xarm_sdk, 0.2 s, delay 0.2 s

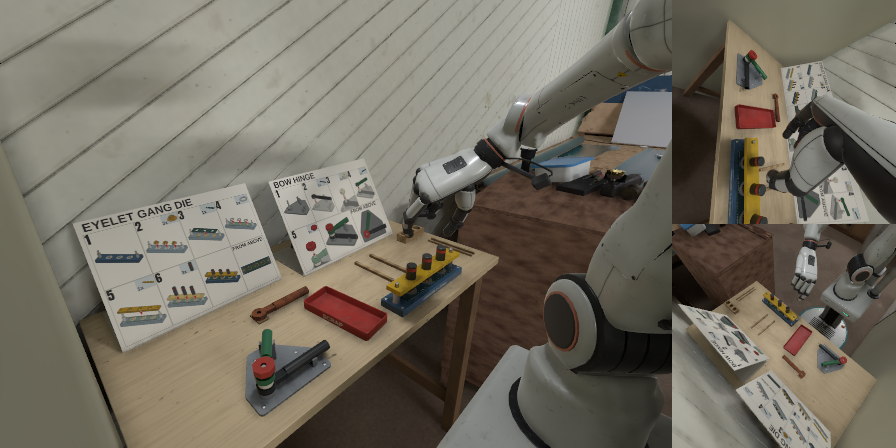R 408 -161 222, 31 -19 -93, 61 79 4, 45, tips 21 20 176, 21 112 177, 9 62 105, -14 57 94, -30 56 84. Base. Camera 52 484 546, 66 -64 -39, -71 -71 -2
arm.set_servo_cartesian([408.4, -160.7, 222.2, 177.7, 21.0, 141.8])
arm.set_gripper_position(283)
arm.move_thumb(20.8, 20.4, 175.7)
arm.move_index(21.4, 112.3, 176.9)
arm.move_middle(9.2, 61.9, 105.0)
arm.move_ring(-13.9, 56.7, 93.8)
arm.move_little(-30.4, 55.6, 84.4)
base.move(0.0, 0.0, 0.0)

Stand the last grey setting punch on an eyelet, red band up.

finish()
